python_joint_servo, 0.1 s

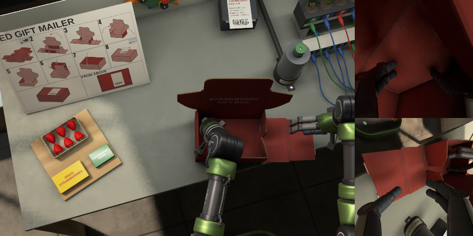R joints 15 2 106 -3 -107 -87, 481 -247 872, 20 56 -80, 25 76 60, 49, tips 0 -34 146, 12 32 147, -12 32 147. L joints -28 7 90 -23 -64 -115, 541 -16 822, 9 -29 -95, 90 43 -5, 68, tips 0 43 145, 12 -43 147, -12 -43 147. Torso joints 658. Base. Camera 231 211 2168, 29 -8 -95, -27 -96 0
right.servo_j([0.257, 0.028, 1.850, -0.060, -1.866, -1.524])
right.gripper.move(0.049)
right.move_thumb(0.000, -0.034, 0.146)
right.move_index(0.012, 0.032, 0.147)
right.move_middle(-0.012, 0.032, 0.147)
left.servo_j([-0.493, 0.122, 1.575, -0.410, -1.111, -2.008])
left.gripper.move(0.068)
left.move_thumb(0.000, 0.043, 0.145)
left.move_index(0.012, -0.043, 0.147)
left.move_middle(-0.012, -0.043, 0.147)
torso.move(0.658)
base.move(0.000, 0.000, 0.000)

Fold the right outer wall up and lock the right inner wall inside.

right.servo_j([0.285, 0.028, 1.806, -0.174, -1.843, -1.607])
right.gripper.move(0.055)
right.move_thumb(0.000, -0.037, 0.146)
right.move_index(0.012, 0.036, 0.147)
right.move_middle(-0.012, 0.036, 0.147)
left.servo_j([-0.489, 0.128, 1.532, -0.402, -1.089, -1.999])
left.gripper.move(0.070)
left.move_thumb(0.000, 0.044, 0.146)
torso.move(0.657)
